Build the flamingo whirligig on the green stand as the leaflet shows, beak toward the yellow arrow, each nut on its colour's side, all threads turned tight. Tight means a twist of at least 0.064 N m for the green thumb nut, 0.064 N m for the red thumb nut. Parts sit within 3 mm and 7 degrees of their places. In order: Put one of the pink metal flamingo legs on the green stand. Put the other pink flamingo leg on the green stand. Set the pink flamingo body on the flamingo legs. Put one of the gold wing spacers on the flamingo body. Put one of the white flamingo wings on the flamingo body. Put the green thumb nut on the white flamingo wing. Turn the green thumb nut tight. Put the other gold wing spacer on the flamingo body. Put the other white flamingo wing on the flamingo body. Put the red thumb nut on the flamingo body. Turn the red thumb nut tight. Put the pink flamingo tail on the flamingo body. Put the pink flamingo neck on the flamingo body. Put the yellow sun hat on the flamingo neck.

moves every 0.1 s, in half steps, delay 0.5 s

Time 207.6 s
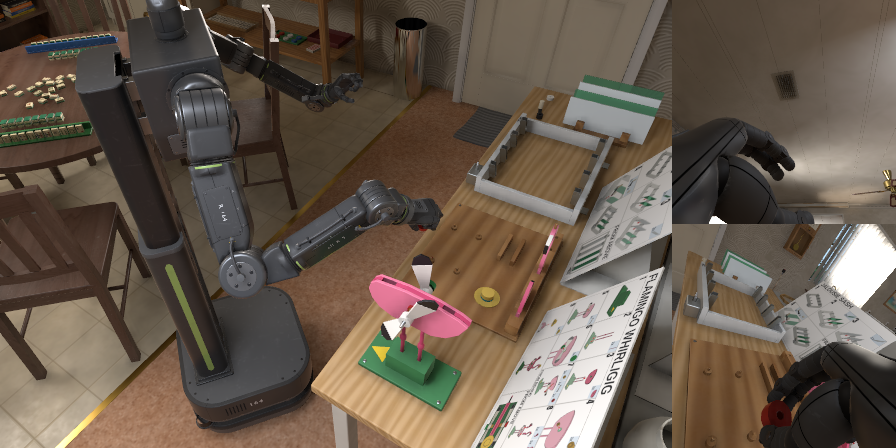C544 R536697453516595527591475534017t513523604i521551606m506554605r492536547l482535543e443688409 L504691582553500415461589476037t513485605i520436606m505436606r492466555l482467550e414672612

R440418530513462489500
R454442521511472493500
R473466512
hold
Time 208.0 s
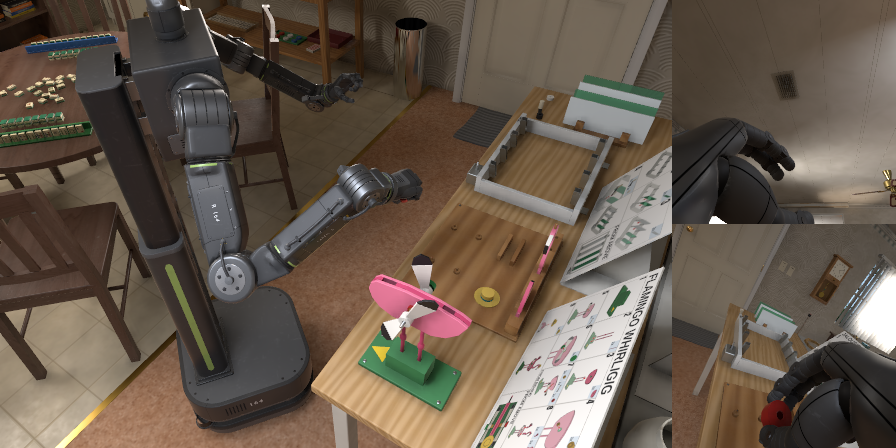C544 R525680459515591539578465552017t513523604i521551606m505554605r492536547l482535543e441684403 L504691582553500415461589476037t513485605i520436606m505436606r492466555l482467550e414672612

hold
hold
R498496500
R498482498
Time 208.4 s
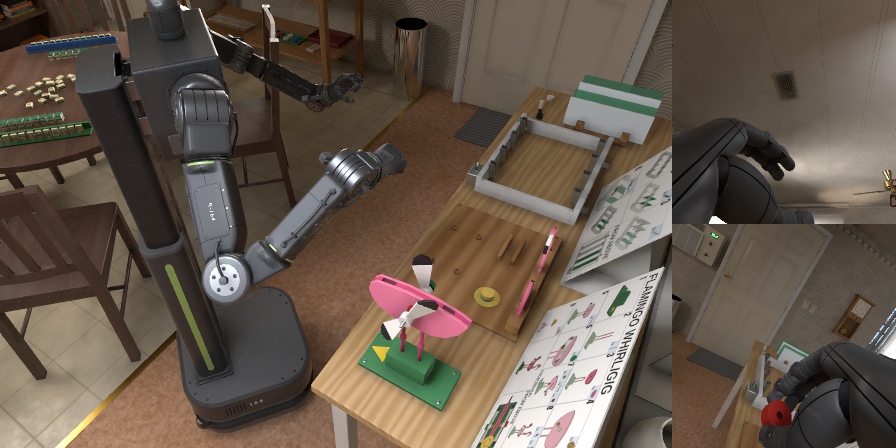C544 R517670463512588546567459562017t513523605i521551606m505554605r492536547l482535543e441681399 L504691582553500415461589476037t513485605i520436606m505436606r492466555l482467550e414672612

R498464498
R496442498e526456466
R496430498e533442460
R496430500e533442462
R498440500
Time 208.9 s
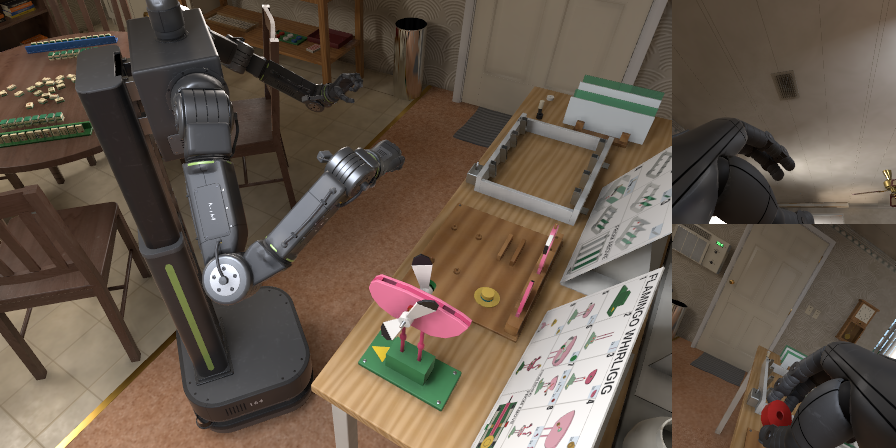C544 R516669464512588547566458563017t513523605i521551606m505554605r492536547l482535543e442680399 L504691582553500415461589476037t513485605i520436606m505436606r492466555l482467550e414672612

R498460502
R498478500
hold
hold
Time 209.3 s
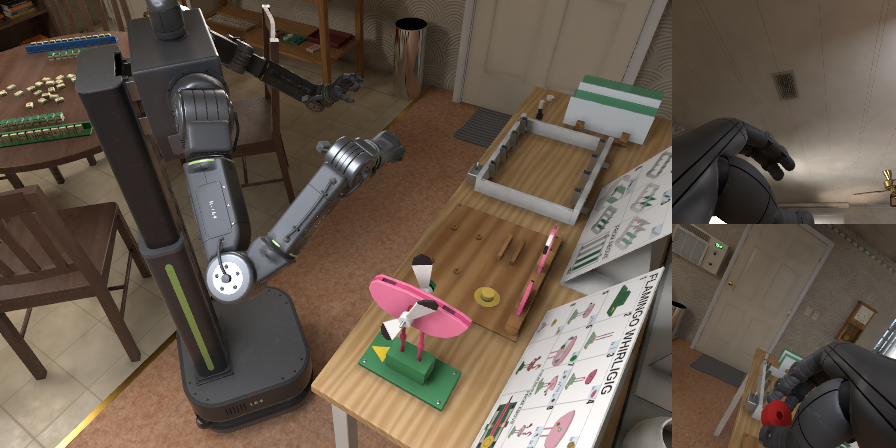C544 R516662464512588547566458563017t513523605i521551606m505554605r492536547l482535543e445675395 L504691582553500415461589476037t513485605i520436606m505436606r492466555l482467550e414672612

hold
hold
B500499498
Ri498490497 B501497491
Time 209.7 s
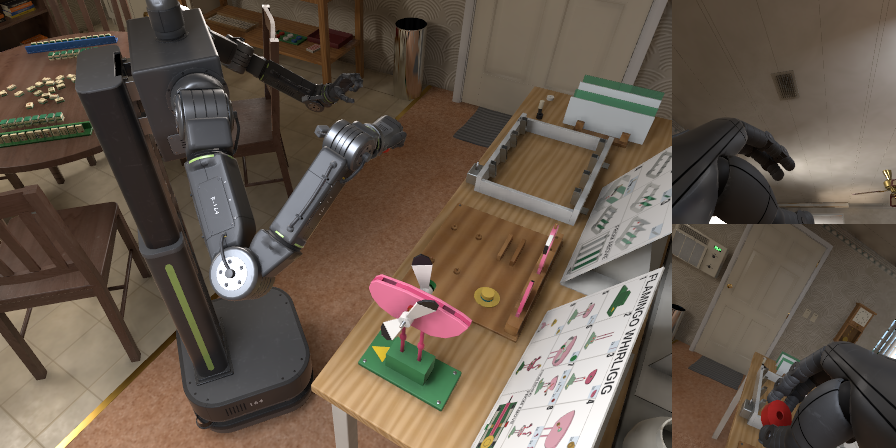C544 R516654464512588547566458563017t513523605i521551606m505554605r492536547l482535543e449670392 L504691582553500415461589476037t513485605i520436606m505436606r492466555l482467550e414672612

B503493480
B505489469
B506485458
B506481449
B507478440
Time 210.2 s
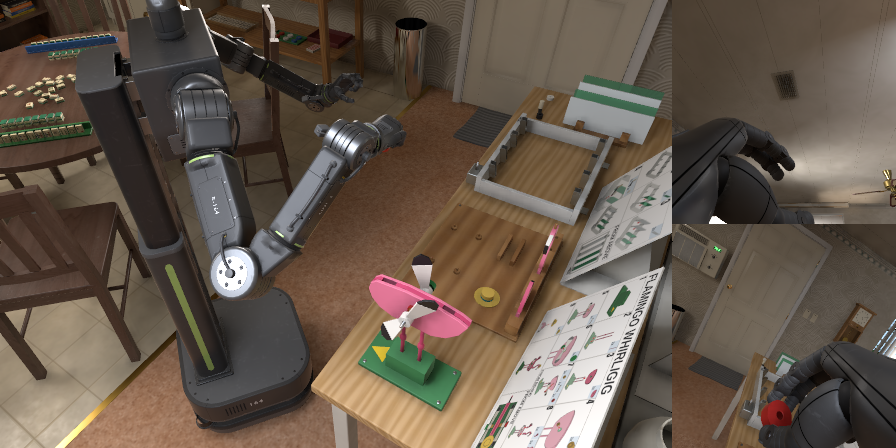C544 R516654463512588547566458562017t513523605i521551606m505554605r492536547l482535543e448670391 L505691582552500415461589476037t513485605i520436606m505436606r492466555l482467550e415672612

B508476432
B509474426
B510472421
B510470418
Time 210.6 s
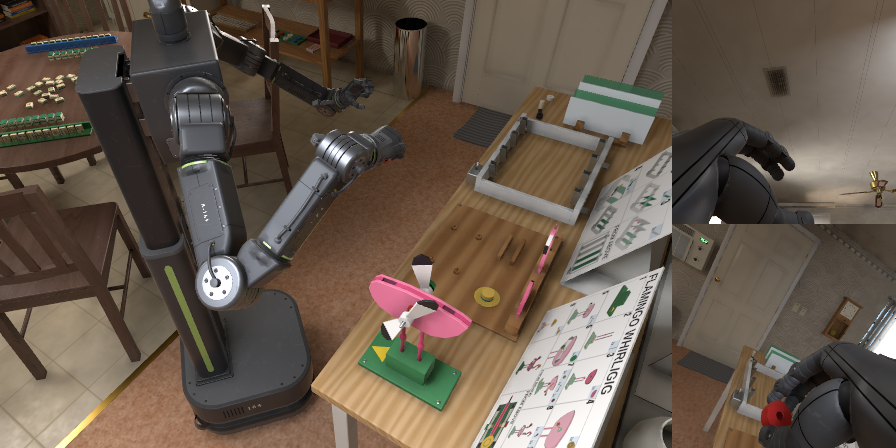C544 R516654448516588545572458556017t513523605i520551606m505554605r492536547l482535543e440670381 L516691567544500410459589480037t513485605i520436606m505436606r492466555l482467550e432672604

B510470416
B510469416
B510470417
B510471419
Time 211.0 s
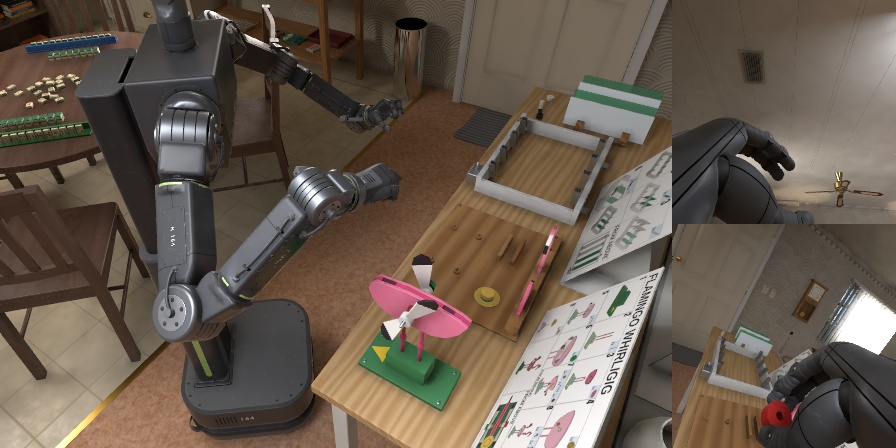C544 R510654416525588541581458541017t513523605i520551606m505554605r492536547l482535543e422670366 L533691533525500403456589488037t513485605i520436606m505436606r492466555l482467550e460672585

B509473424
B509475429
B508477436
B507480444
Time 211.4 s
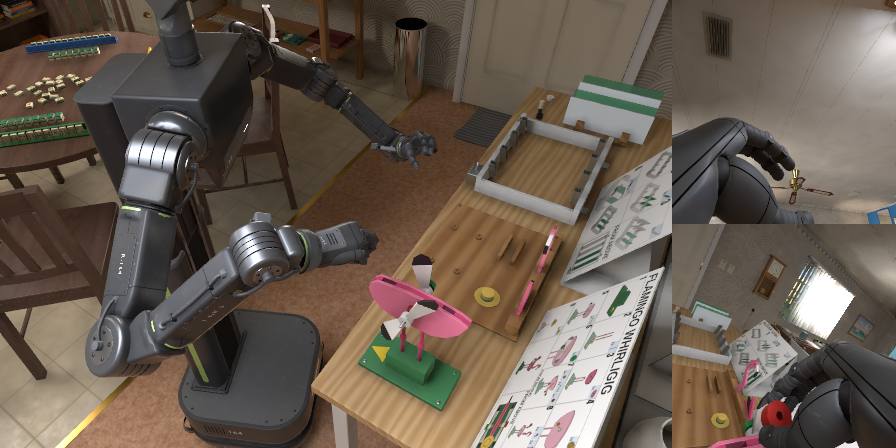C544 R495654380534587534588458520017t513523605i520551606m505554605r492536547l482535543e397670353 L546691488501500400454589499037t513485605i520436606m505436606r492466555l482467550e486672557

B506483454
B505487464
B503491474
B502495485
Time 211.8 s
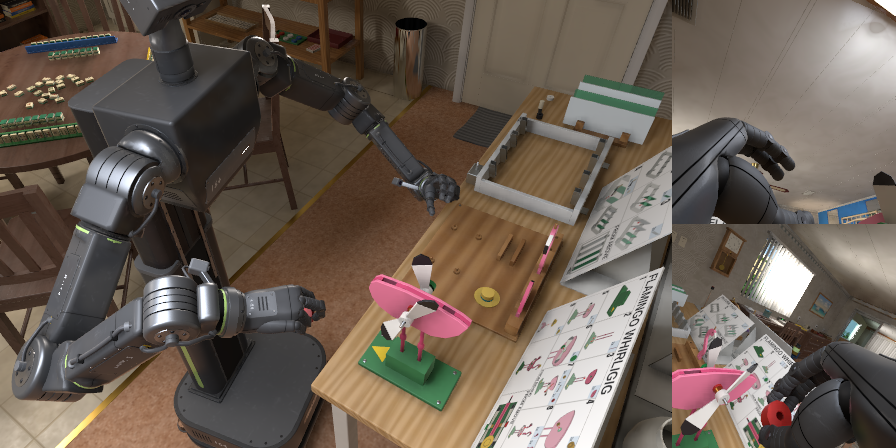C544 R477654355540587527591458503017t513523605i520551606m505554605r492536547l482535543e379670348 L547691452482500402455589508037t513485605i520436606m505436606r492466555l482467550e500672535

hold
hold
hold
hold
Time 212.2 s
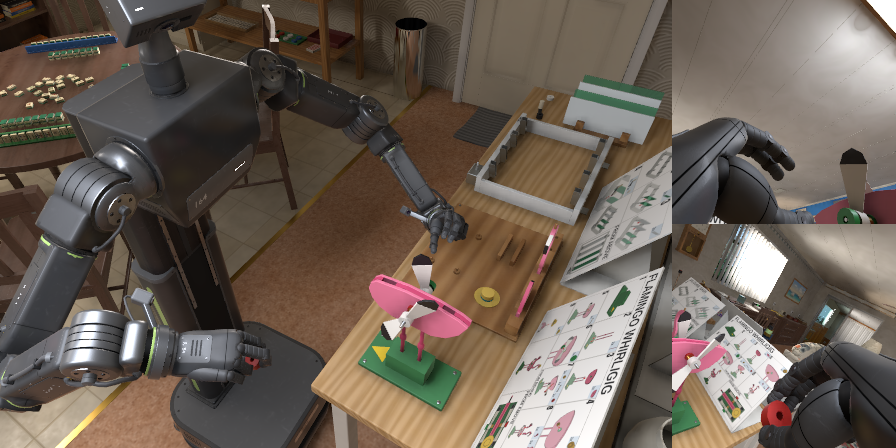C544 R460654338544587521590458489017t513523605i520551606m505554605r492536547l482535543e361670345 L543691423468500405457589515037t513485605i520436606m505436606r492466555l482467550e510672511

hold
R506506502508502501500
R516512507518504503500
R529520514530508506500
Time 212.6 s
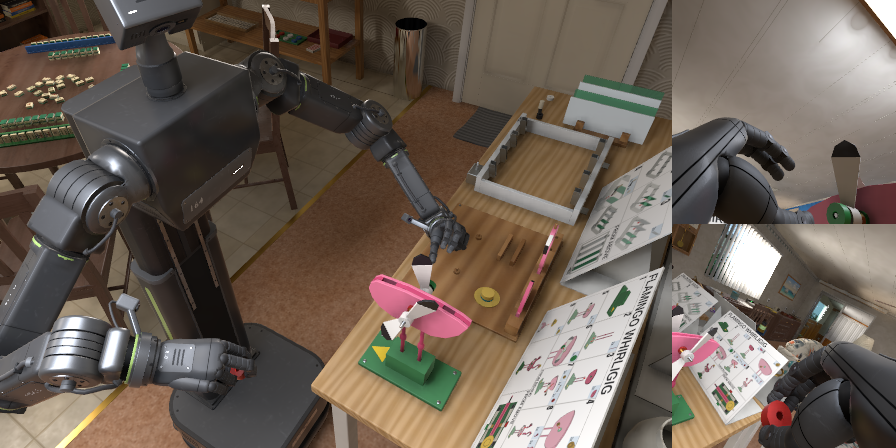C544 R458654337544587520590458488017t513523605i520551606m505554605r492536547l482535543e360670345 L543691420466500406457589515037t513485605i520436606m505436606r492466555l482467550e510672510

R537526517538510509500
R541532517543512509500
R543534519545512511500
R543536519545512511500
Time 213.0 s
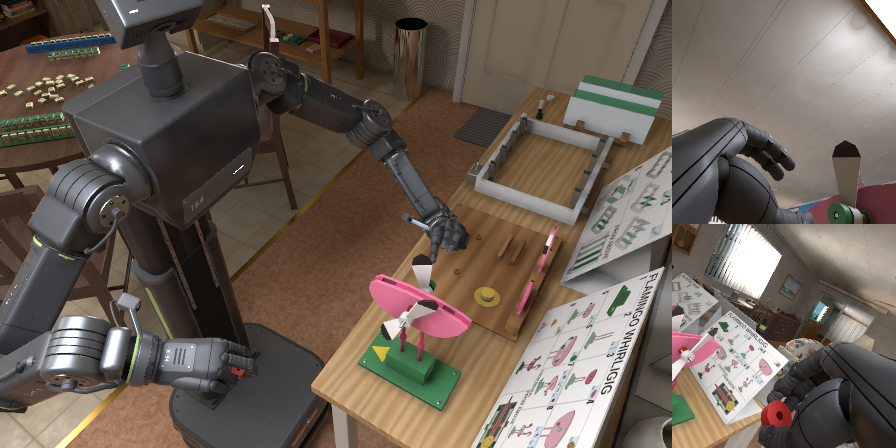C544 R458654337544587522590458487017t513523605i520551606m505554605r492536547l482535543e360670345 L543691420466500406457589515037t513485605i520436606m505436606r492466555l482467550e510672510

R545536521545514511500
R545536521545514511500
R547536521545514511500
R549538523545514511500
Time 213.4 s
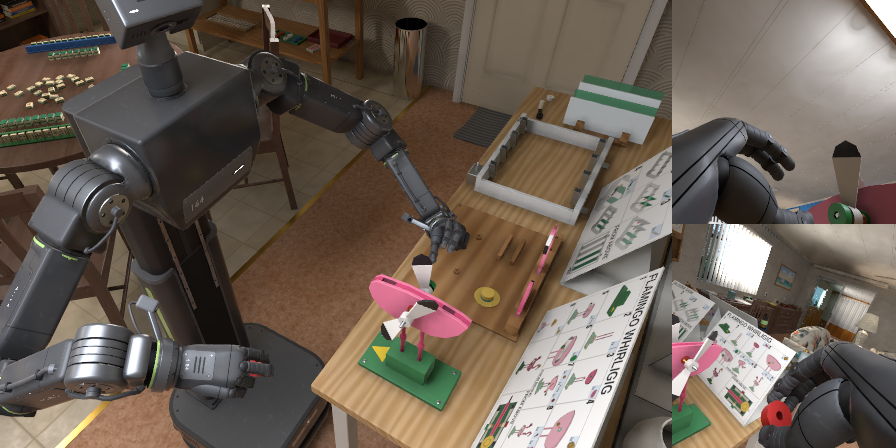C544 R464659340541583537591467474017t513523605i520551606m505554605r492536547l482535543e363669343 L543691420466500406457589515037t513485605i520436606m505436606r492466555l482467550e510672510

R553538524545514511500
R554540526545514511500
R556540526545516511500
R556542530545516511500
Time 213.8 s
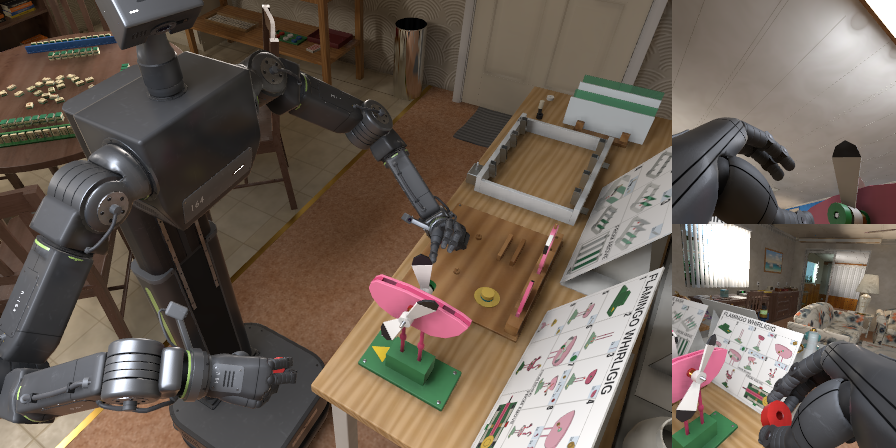C544 R472664343539574555590481461017t513523605i520551606m505554605r492536547l482535543e368671341 L543691420466500406457589515037t513485605i520436606m505436606r492466555l482467550e510672510

R558542530545516511500
R558542532545516511500
R558542530543516511500
R558542532543516513500
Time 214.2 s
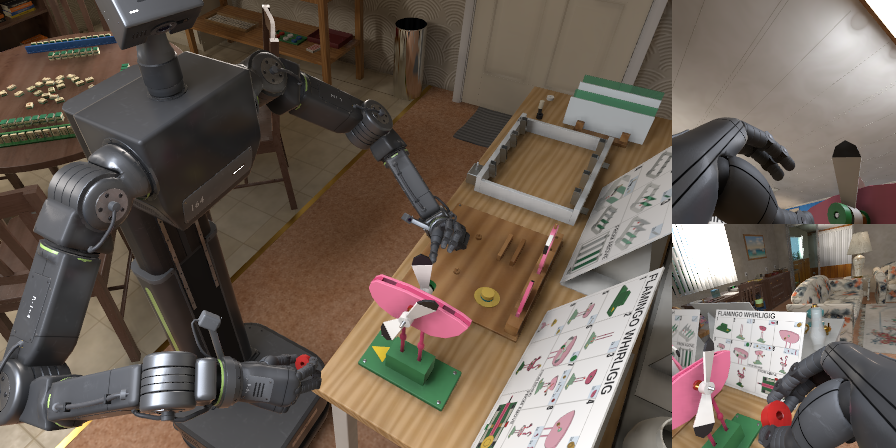C544 R480670347539561569588498452017t513523605i520551606m505554605r492536547l482535543e376676342 L543691420466500406457589515037t513485605i520436606m505436606r492466555l482467550e510672510

R556542532543516513500
R556542534543516513500
R554540534543518513500
R552538536543518513500
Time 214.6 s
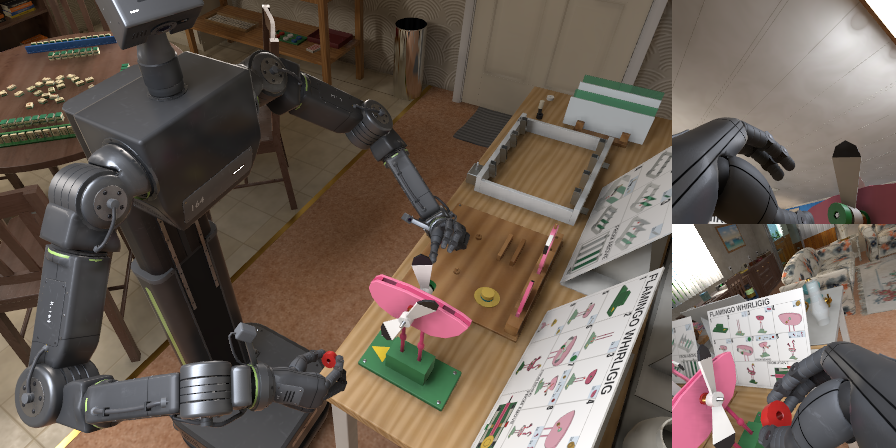C544 R490677352542544579583517446017t513523605i520551606m505554605r492536547l482535543e384682346 L543691420466500406457589515037t513485605i520436606m505436606r492466555l482467550e510672510

R552534538543518513500
R551530542543518513500
R551528546539516513500
R547520549529512510500
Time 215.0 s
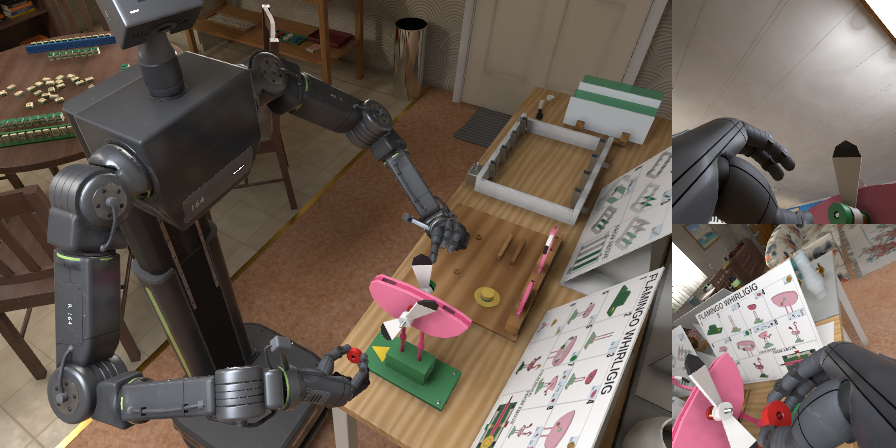C544 R500683357547527584576536446017t513523605i520551606m505554605r492536547l482535543e392687351 L543691420466500406457589515037t513485605i520436606m505436606r492466555l482467550e510672510

R541512551
R528504538
hold
hold
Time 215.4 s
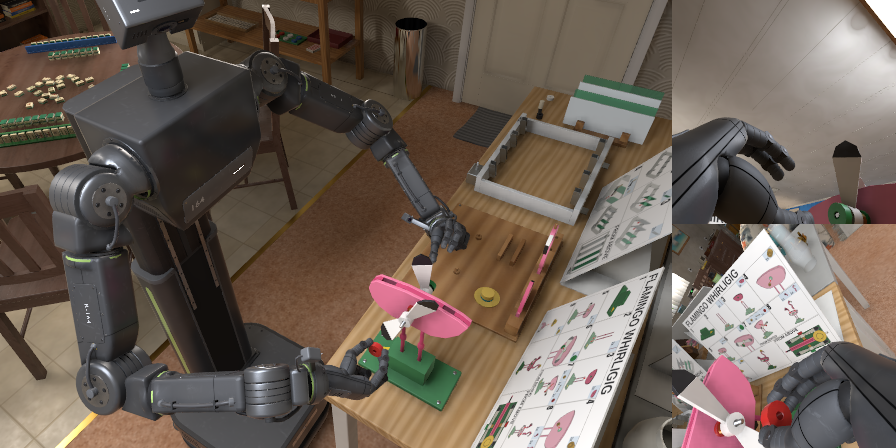C544 R509688364553510584568554450017t513523605i520551606m505554605r492536547l482535543e399692357 L543691420466500406457589515037t513485605i520436606m505436606r492466555l482467550e510672510

R498498502
hold
hold
hold
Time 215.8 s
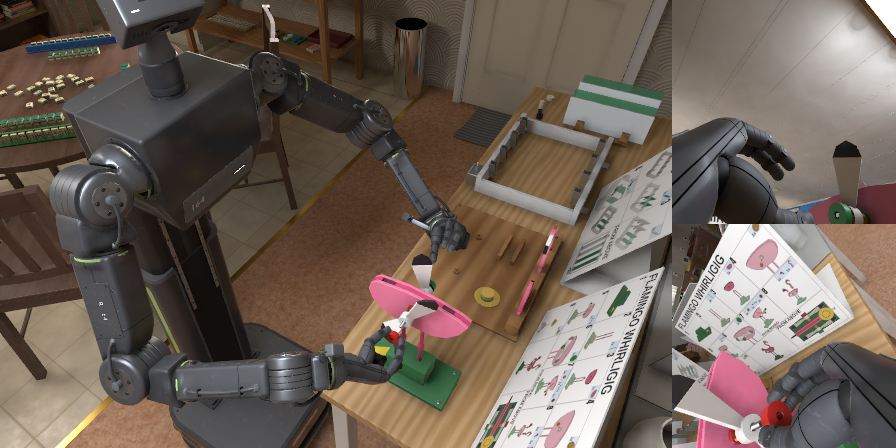C544 R515690370556504583564561453017t513523605i520551606m505554605r492536547l482535543e403694361 L543691420466500406457589515037t513485605i520436606m505436606r492466555l482467550e510672510

hold
R496500500
hold
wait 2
R498498500
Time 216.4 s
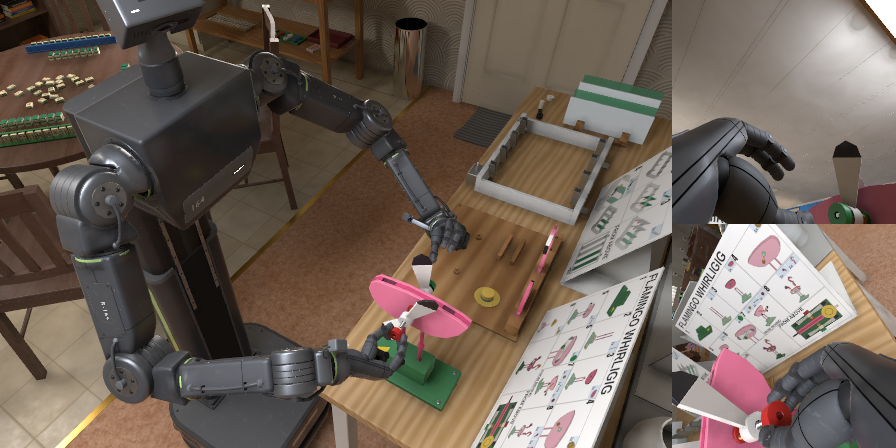C544 R515690371556504582564561453017t513523605i520551606m505554605r492536547l482535543e403694362 L543691420466500406457589515037t513485605i520436606m505436606r492466555l482467550e510672510

R502498502
R504498506
R505498508
R505498510
R503500510
R503500510t501512497m501496498
R503500510502502498500
R505500510
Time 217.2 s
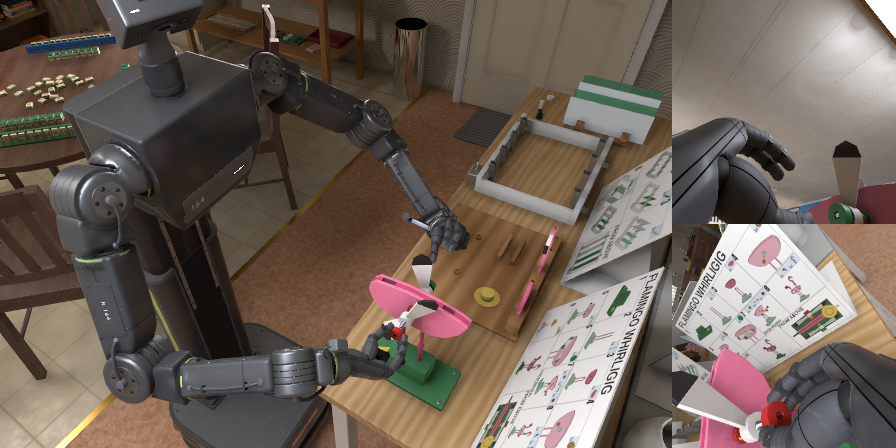C544 R516690372557504582564561453017t513523605i520551606m505554605r492536547l482535543e404694362 L543691420466500406457589515037t513485605i520436606m505436606r492466555l482467550e510672510

R505500512502504498500
R503500510
R501498508
hold
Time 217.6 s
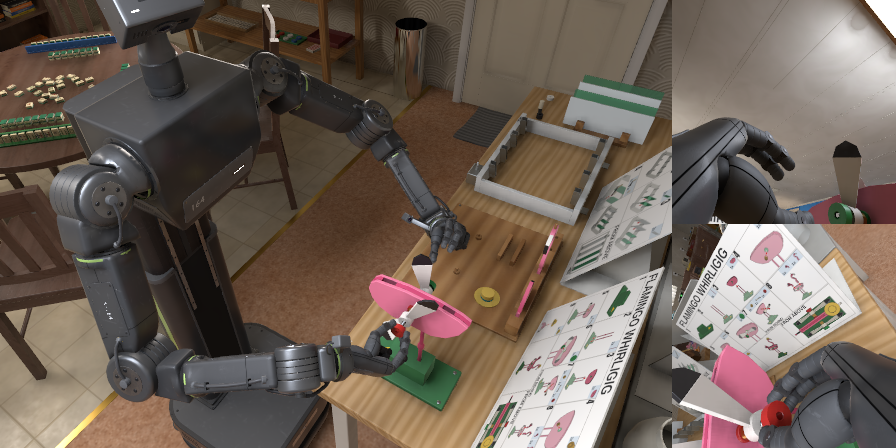C544 R517690373557504582564561453017t513523605i520551606m505554605r492536547l482535543e405694363 L543691420466500406457589515037t513485605i520436606m505436606r492466555l482467550e510672510

hold
hold
R498498500504498498500t503515496i498490496
R498500500506496498500
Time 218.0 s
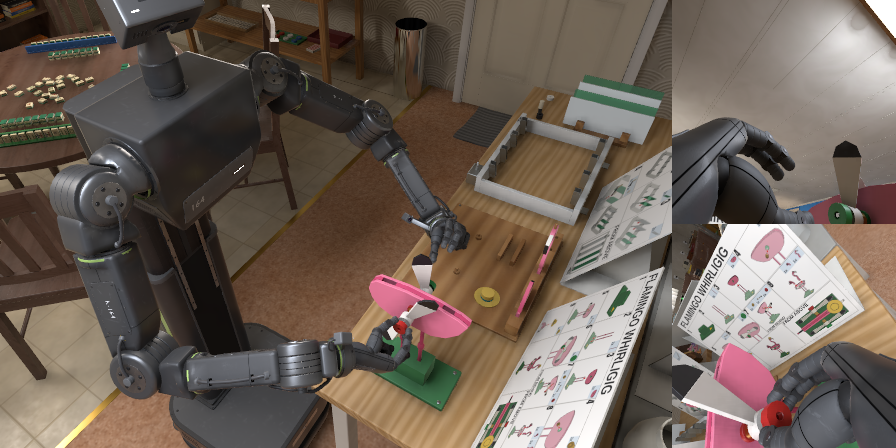C544 R518691375558503581563561453017t512523605i520551606m506554605r492536547l482535543e405695364 L543691420466500406457589515037t513485605i520436606m505436606r492466555l482467550e510672510

R498502500512496507500t503516496
R498502498517496517500
R498502498520498525500
R498502498522498530500i497490496
R500502498522500532500
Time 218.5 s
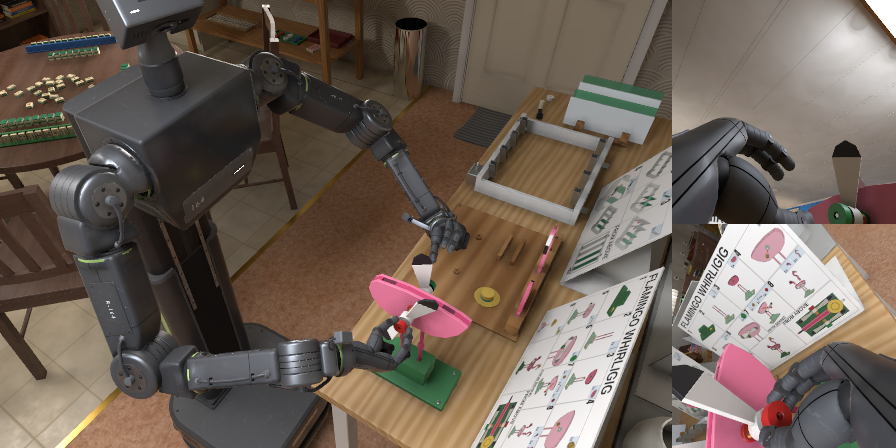C544 R518690375558502582564561454017t512523605i521551606m506554605r492536547l482535543e405695364 L543691420466500406457589515037t513485605i520436606m505436606r492466555l482467550e510672510

R498502498522500534500
R498502498522500534500
R498502498520500531500
R498502498514500523500
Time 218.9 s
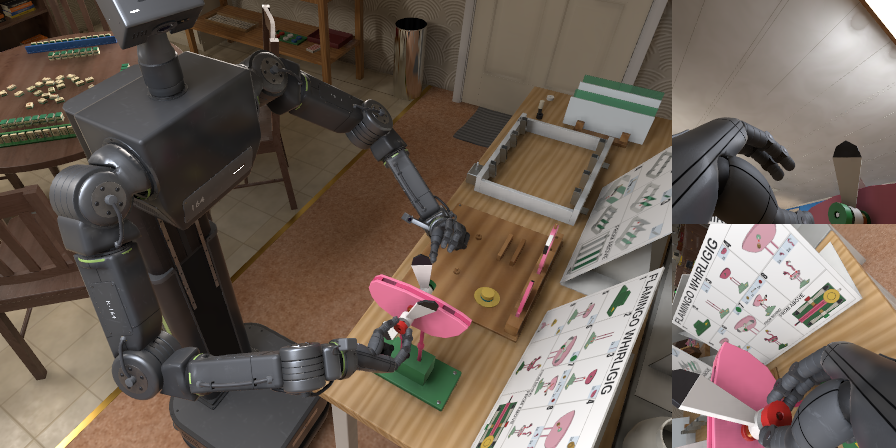C544 R518691375556499583559571461017t513523605i521551605m506554605r492536547l482535543e408694363 L543691420466500406457589515037t513485605i520436606m505436606r492466555l482467550e510672510

hold
hold
R498498500
hold
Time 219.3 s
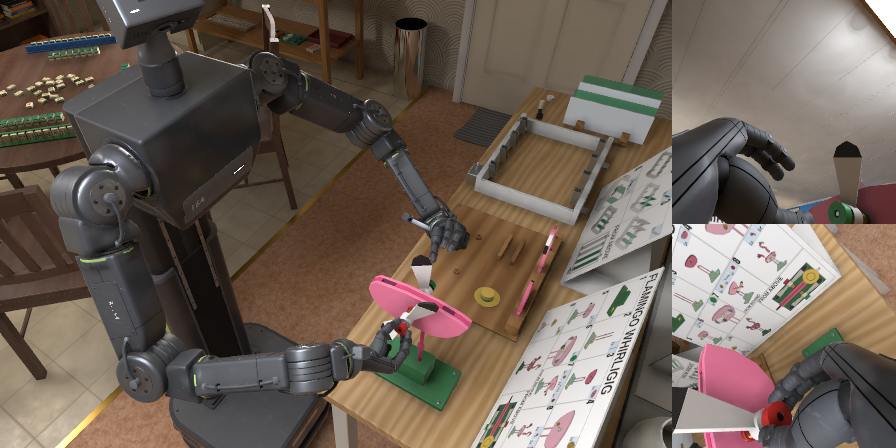C544 R518691374556499583547583469018t513522605i519551605m506554605r492536547l482535543e410692361 L543691420466500406457589515037t513485605i520436606m505436606r492466555l482467550e510672510

hold
Rt501508498i499495498m500498499
R496498500t500499500i500499500m500499500
Ri500501500m500501500
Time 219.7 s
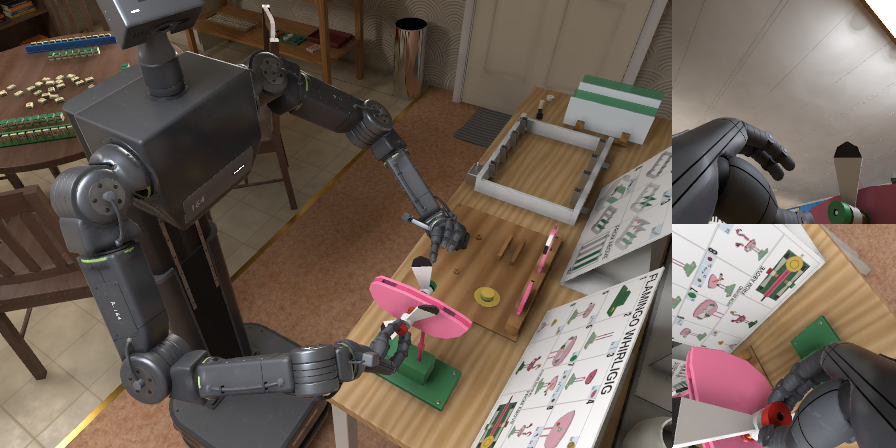C544 R518692374556500583538589475018t513522605i519551605m506554604r492536547l482535543e412691360 L543691420466500406457589515037t513485605i520436606m505436606r492466555l482467550e510672510

R496498500496500494500t500499500i500501500m500502500
R496496500476500464500t500499500i500502500m500503500
R498496500453500429500t500498500i500503500m500503500
R496496500432500401500t500493499i500510499m500508500r500499503l500499503
